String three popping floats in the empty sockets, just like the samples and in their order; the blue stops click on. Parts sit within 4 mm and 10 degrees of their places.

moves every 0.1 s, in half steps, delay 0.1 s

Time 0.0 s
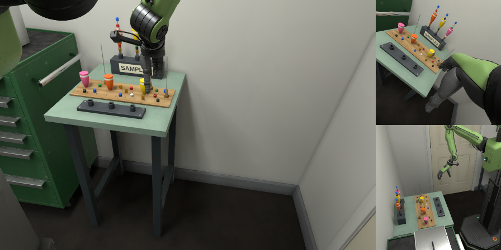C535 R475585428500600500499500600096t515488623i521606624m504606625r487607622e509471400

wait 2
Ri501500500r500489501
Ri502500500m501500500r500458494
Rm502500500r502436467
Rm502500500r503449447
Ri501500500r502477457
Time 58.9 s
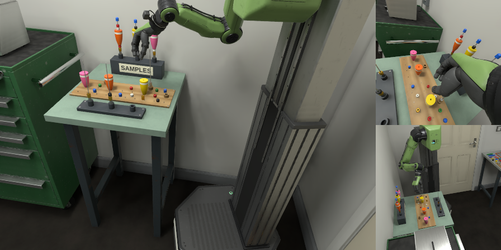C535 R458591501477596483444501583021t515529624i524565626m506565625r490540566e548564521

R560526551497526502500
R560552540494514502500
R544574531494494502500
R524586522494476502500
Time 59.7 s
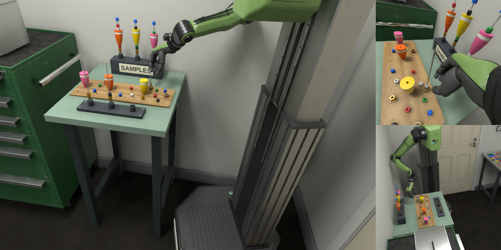C535 R471618512479595476434505575021t515529624i524565626m506565625r490540566e565552531

R496536498
hold
hold
hold
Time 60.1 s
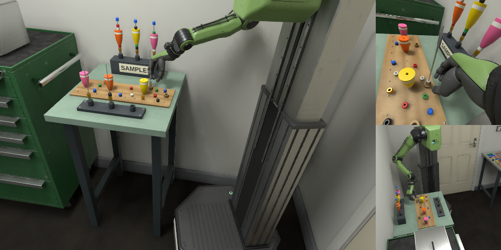C535 R470623512480595475431505572021t515529624i524565626m506565625r490540566e565555528

hold
R489508491500498500500
R477516484500496500500
R478516481
R483512485500498500500
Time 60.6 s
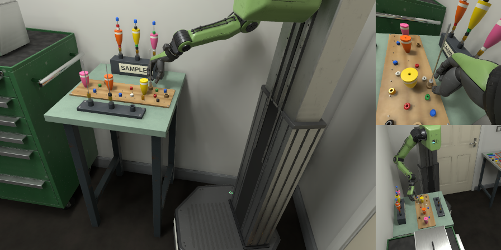C535 R468625510481595475430504571021t515529624i524565626m506565625r490540566e564559523

R492508491500498500500
R497502495
R501500497
hold
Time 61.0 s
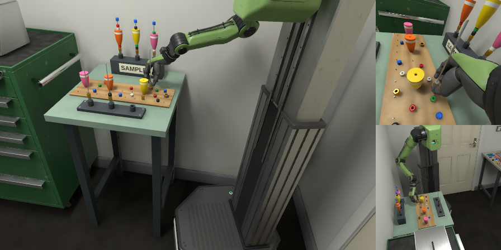C535 R466626508481595475429504570021t515529624i524565625m506565625r490540566e563561521

hold
Rt500505500i500495500m500496500
hold
Rt500505500i500494500m500496500
Rt500505500i500494500m500496500
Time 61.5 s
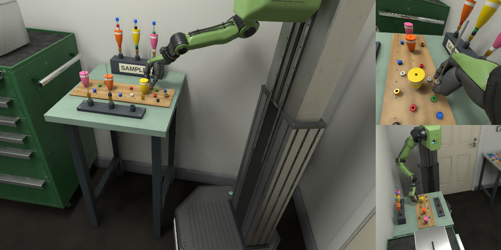C535 R466626508481595475429504570014t515532624i524561626m506562625r490540566e563561521

Rt500504500i500494500m500496500
Rt500505500i500494500m500496500
Rt500501500i500495500m500495501
Rt500500499i500499499m500495500
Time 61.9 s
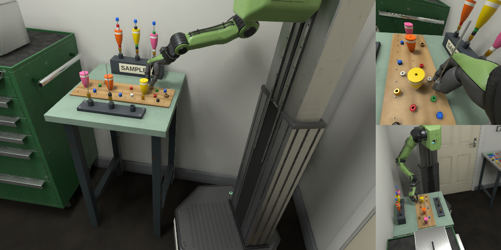C535 R466626508481595475429504570006t515536625i524555626m506558625r490540566e563561521

Rt500504499i499497499m500500499r500500499
Rr500500498
hold
hold
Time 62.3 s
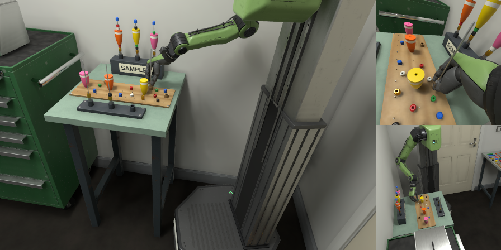C535 R466626508481595475429504570005t515536625i524555626m507558625r490540565e563561521

R502480496503496501500
R505460489504494502500
R512448475504490502500
R518446462503488501500
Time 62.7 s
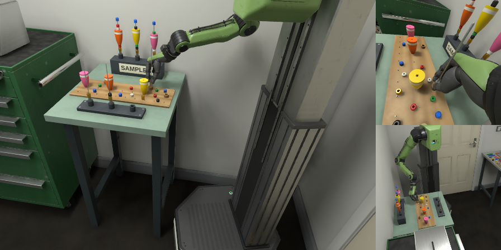C535 R467621506481595476427503568005t514536625i524555626m507558625r490540564e564558524

R515456450503486501500
R505470439502484499500
R490486423503480498500
R475496411504474499500
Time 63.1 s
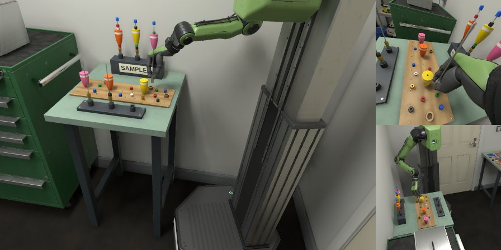C535 R469613496484596476420502560005t514536625i524555626m507558625r490540564e566563517

R462508403503470501500
R457516406503470501500
R457518413503474501500
R462516424502476499500
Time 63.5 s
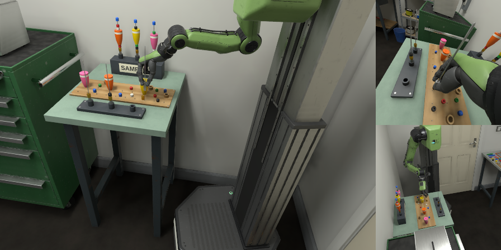C535 R461614476489596476409500542005t514536625i524555626m507558625r490540564e560574494

R468512437500480500500
R476510449501484502500
R487506470
R495502489
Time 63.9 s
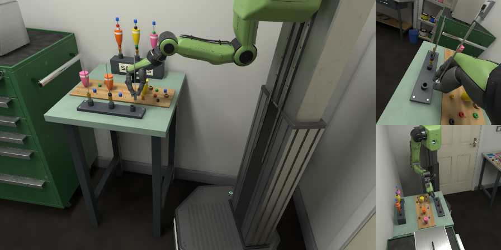C535 R455617464492597475404500529005t514536625i524555626m507558625r490540564e555578482

R501500497500500500500
hold
R501500497
R496502486498500497500
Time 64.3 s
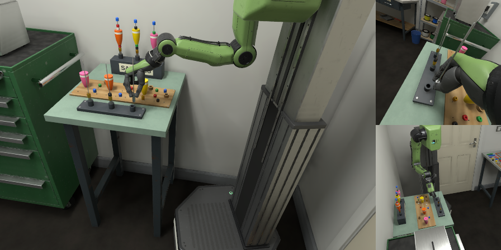C535 R455617463492597475404500529005t514536625i524555626m507558625r490540564e555578482

R492502474496500493500
R492504477496500493500
R496506486
R499506496
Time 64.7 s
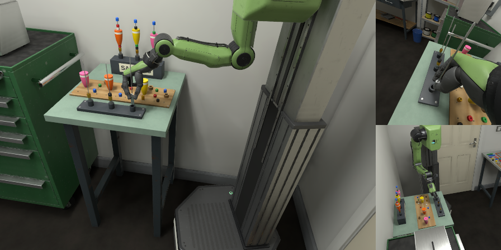C535 R454618459496596473404504529005t514536625i524555626m507558625r490540564e552578478

R500508500
R501512502
R500514500
hold
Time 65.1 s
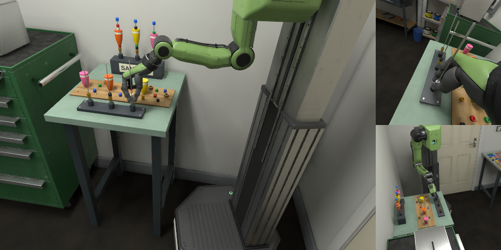C535 R454620459496596473404504529005t514536625i524555626m507558625r490540564e553578478

hold
R500500500
hold
R500502500
R500512500
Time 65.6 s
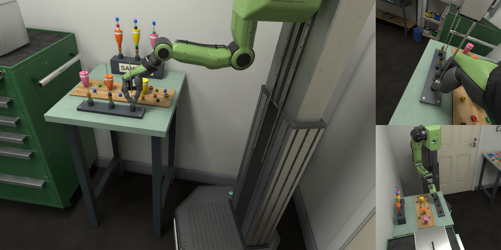C535 R454621459496596473404504529005t514536625i524555626m507558625r490540564e553578478

R502520499t501502499r500501499
R502518499t500501500i500499500r500500499
R500510500t500499500i500501500m500501500r500499500
Rt500498500i500502500m500503500r500499501
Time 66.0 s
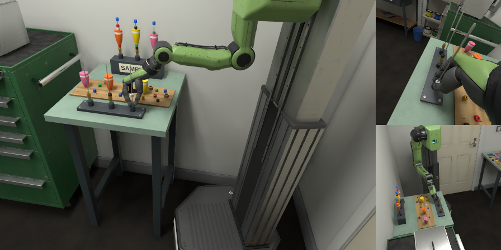C535 R454624459496596473404504528006t514535625i524555627m507558625r490540563e553578478

Rt500497500i500504500m500505501
Rt500496500i500505500m500506501
Rt500495500i500509500m500508501
Ri500506499m500503500r500501501
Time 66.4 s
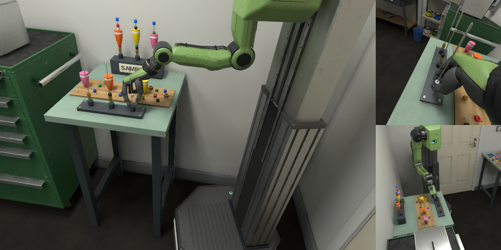C535 R454624459496596473404504529014t514532625i524559626m507564625r490540564e553578478

R501498504503498501500t501498499m500499499
R504496517510492501500m500497500
R508494533519484500500t501500500r500500501
R511494543524480501500
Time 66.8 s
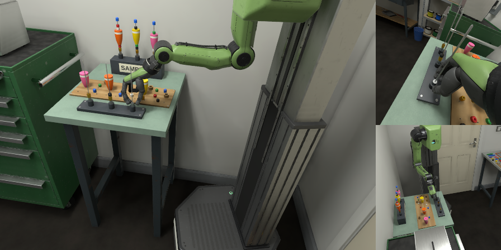C535 R455624463497598479403502523019t515529624i524564625m507564625r490540565e553578480

R516492547527478501500t500501500i500499500m500499500
R519492547527476501500t500502500i500498500r500500499
R518492548528474503500i500499500r500500501
R518494548528476503500t500501500r500500501
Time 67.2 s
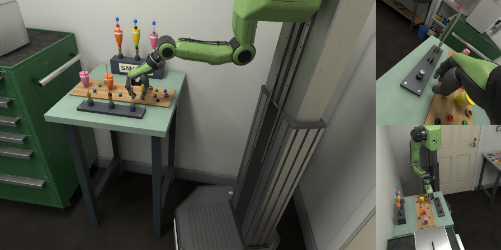C535 R458622472498600496400498508017t515530624i524563625m507563625r490540566e555577486

R518494546526478502500r500500501
R516494539521482503500
R511496531516486502500
R507498517508492502500
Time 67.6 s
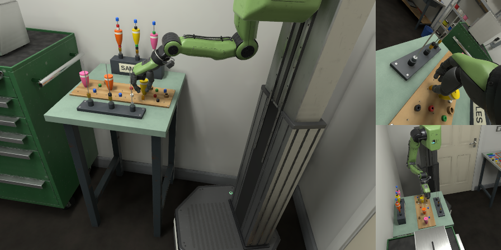C535 R462621483495599514400496491017t515531624i524563625m507563625r490540567e560574496

R501498504503498501500
hold
hold
hold
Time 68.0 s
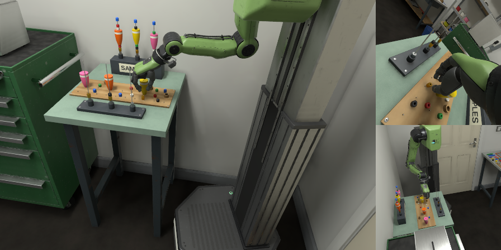C535 R462621483494599515401496490017t515531624i524563625m506563625r490540567e560574497

hold
hold
R497524499500498500500
R496546501
R496550501500498500500
